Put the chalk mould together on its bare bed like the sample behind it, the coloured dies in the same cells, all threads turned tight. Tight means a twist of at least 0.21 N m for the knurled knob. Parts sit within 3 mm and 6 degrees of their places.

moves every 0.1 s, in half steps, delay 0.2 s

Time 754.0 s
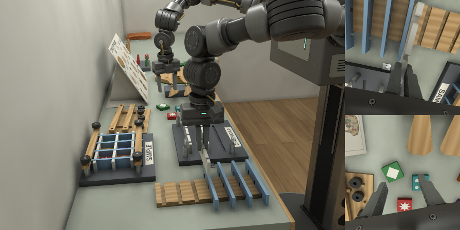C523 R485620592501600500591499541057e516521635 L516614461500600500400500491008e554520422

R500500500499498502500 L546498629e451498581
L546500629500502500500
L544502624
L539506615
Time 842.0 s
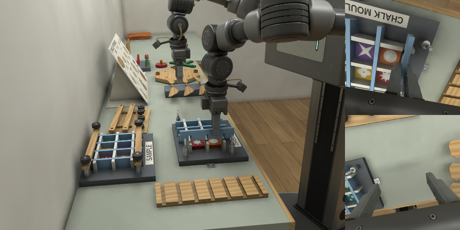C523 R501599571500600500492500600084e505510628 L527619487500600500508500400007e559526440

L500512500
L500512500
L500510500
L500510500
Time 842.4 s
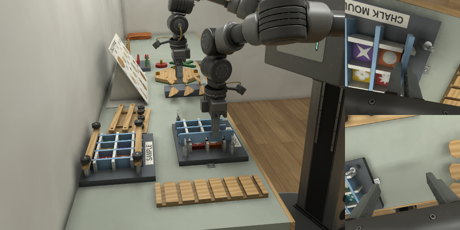C523 R501599571500600500492500600084e505510628 L527621487500600499508499400007e558528441

L500510500
L500512500
L502512501
L502512501
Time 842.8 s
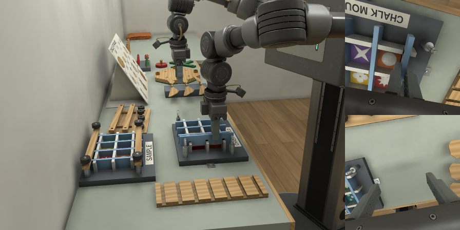C523 R501599571500600500492500600084e505510628 L527623487500600499508499400007e558529441

L500510500
L500510500
L500510500
L500512500
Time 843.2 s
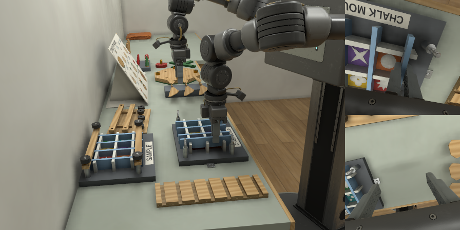C523 R501599571500600500492500600084e505510628 L527626487500600499508499400007e558531441

L500512500
L500510500
L500506500
hold
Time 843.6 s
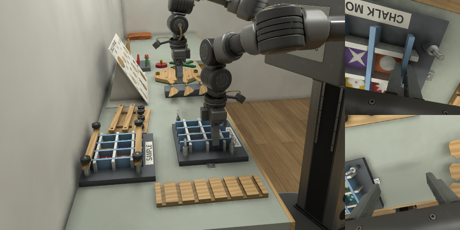C523 R501599571500600500492500600084e505510628 L527628487500600499508499400007e557533441

hold
L501502498500500500510
hold
hold
hold
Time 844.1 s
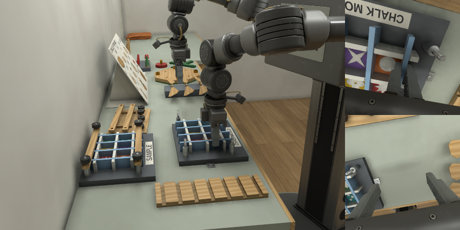C523 R501599571500600500492500600084e505510628 L527628487500600499508499400008e557533441

hold
hold
R486504493499490502460 L502486501
R458510482498472504460 L500462500
R425518467499450506460 L510438485500506500500e515450478
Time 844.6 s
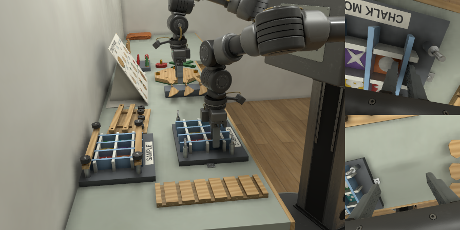C523 R500599571500600500490500599084e505510628 L528628487500600499508499400017e557533441

R396526453498432508461 L527424460500514500500e532436453
R381530444496420509500 L547430427500524500500e551434427
R375530441493418510500 L563448404501532498500
R373530440492416512500e482518431 L572462390501538498500
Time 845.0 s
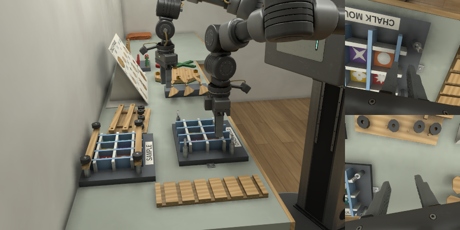C523 R482604562496600497450501586035e501513619 L532614480499600499499499400017e563522433

R373530440490416511500 L575468388501540498500
R377528442489416508500 L573470389500540500500
R384530445490420506500e485550404 L570470394500538500500
R393528450491428505500e490560388 L568470398501536498500e602460432
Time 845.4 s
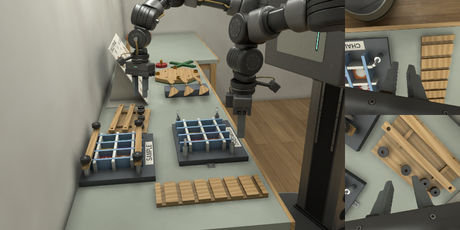C523 R457610551495599488411501545034e498518603 L546607458499600500473500404017e581516413

R408526455492438503500e500570377 L570470394499536497500e608456439
R434516467492454503500e506562392 L567472399498534499500e609470446
R467506481494476504500 L557476416500530500500e593490456
R488500492 L540482442500522500500
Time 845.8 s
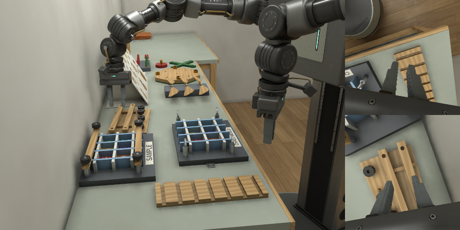C523 R439615542501598482400501504034e497531580 L560602437500600500450500413017e602509400

R497498501499500502500 L520490472
hold
hold
hold
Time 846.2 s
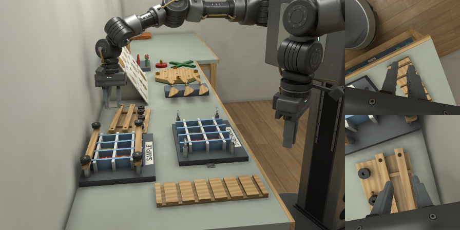C523 R438615542500598481400500500034e498532578 L565599430499600500442500419017e612509396

hold
hold
hold
R500500500
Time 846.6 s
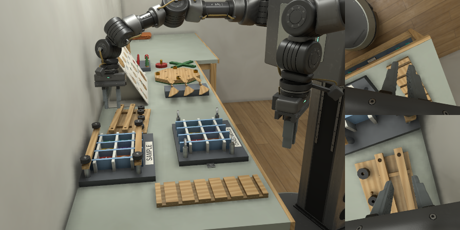C523 R437615542500598481400500500034e498532578 L565599430500600500442500419017e611509396

hold
R501498498
hold
hold
R500512518507500499500
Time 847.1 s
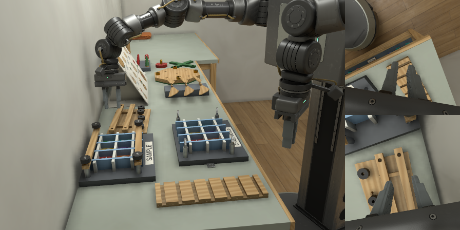C523 R437615541500598481400500500034e498532578 L565599430500600500442500419017e611509396

R499526538513500500500
R500542560520500501500e501532494
R501550572522500500500e499540493
R500552563521500499500e503538490
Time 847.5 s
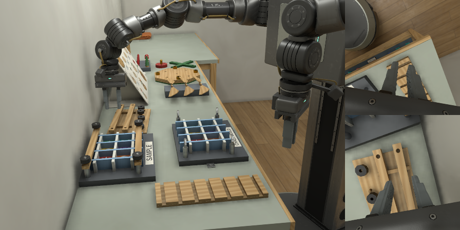C523 R437618546500599486400500500034e498535577 L565599430500600500442500419017e611509396

R499546547518500500500e504534487
R501542525
R502536510
R501522503
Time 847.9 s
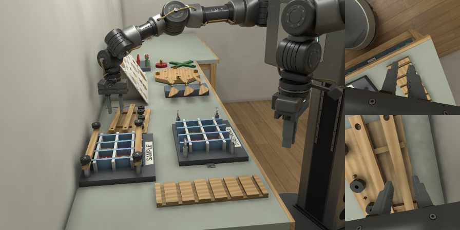C523 R437628557500600499400500500034e498542575 L565599430500600500442500419017e611509396

hold
hold
R500500500500500500475
R500500500
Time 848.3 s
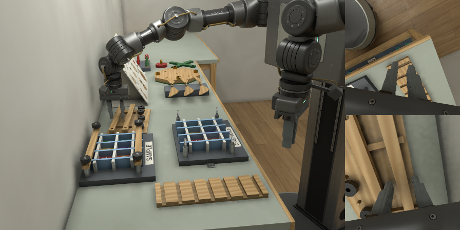C523 R437632558500600500400500500034e498544575 L565599430500600500442500419017e611509396

hold
hold
hold
hold
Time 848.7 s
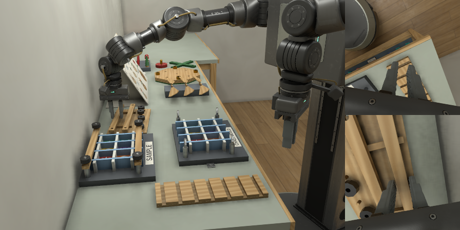C523 R437632558500600500400500500019e498544575 L565599430500600500442500419017e611509396

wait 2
R500474500
R503446499
R511412492e497436516
R528404478
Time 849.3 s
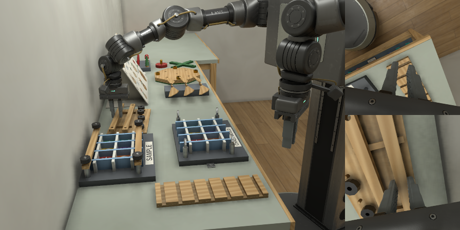C523 R437627558500600500400500500019e498540576 L565599430500600500442500419017e611509396

R555420456501498498500
R581450435501496498500
R596476422501494498500e502454528
R600490420e504468511
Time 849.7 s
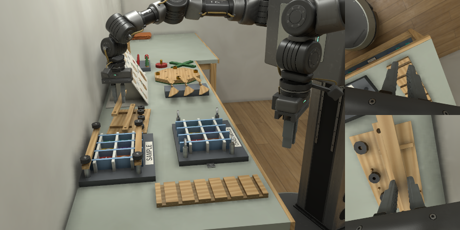C523 R447612550500600500400500499019e497526583 L565599430500600500442500419017e611509396

R600498418500496500500e505478494
R601500416
R600500415498496499500
R600500418
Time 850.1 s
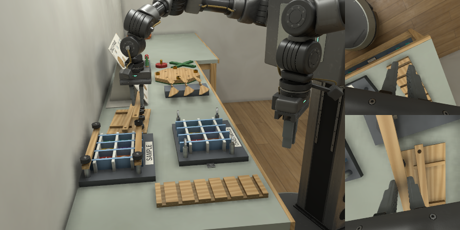C523 R467611534499600501400499496019e498521582 L565599430500600500442500419017e611509396

R600500418499496497500
R600500420500496500500
R597500421500496500500e520492436
R592502427500496500500
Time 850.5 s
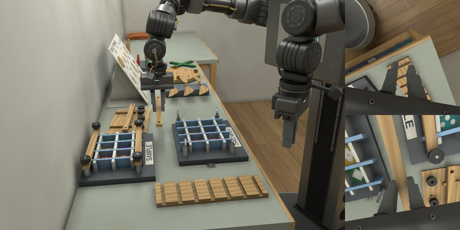C523 R486611517500600500400500494019e500521573 L565599430500600500442500419017e611509396

R567510446
R538520468
R515518487
hold
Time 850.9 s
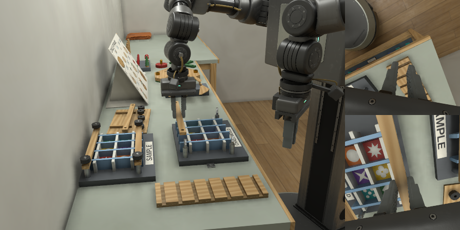C523 R501613506500600500400500492019e504522563 L565599430500600500442500419017e611509396

R500500500
hold
hold
R499502502
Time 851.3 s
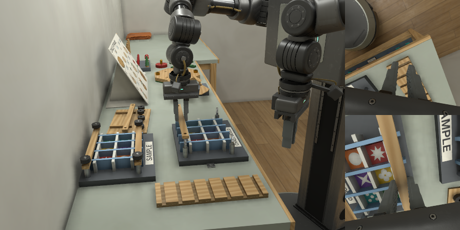C523 R501614505500600500400500492019e504523562 L565599430500600500442500419017e611509396

R499506502
R499510502
R498510499
R500510500
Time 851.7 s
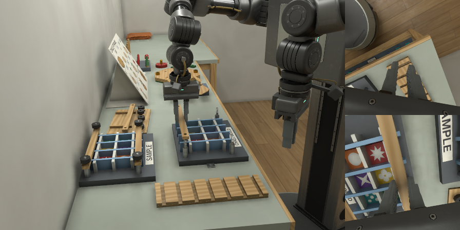C523 R501615505500600500400500492019e504523562 L565599430500600500442500419017e611509396

R500510500
R499512502
R499512502
R502510501
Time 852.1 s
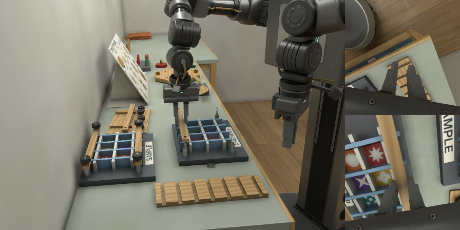C523 R501617505500600500400500492019e504525562 L565599430500600500442500419017e611509396

R500510500
R500510500
R499510502
R502508501
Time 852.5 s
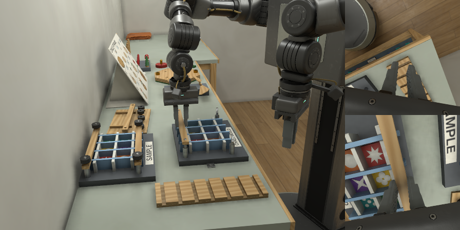C523 R501620506500600500400500492019e503526562 L565599430500600500442500419017e611509396

R502506501
hold
R499502497
R500502496
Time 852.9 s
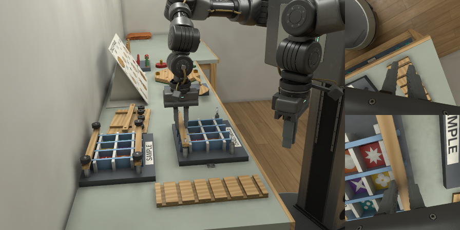C523 R501621506500600500400500492019e503527562 L565599430500600500442500419017e611509396

R501502498
R502504501
R501506503
R501510503
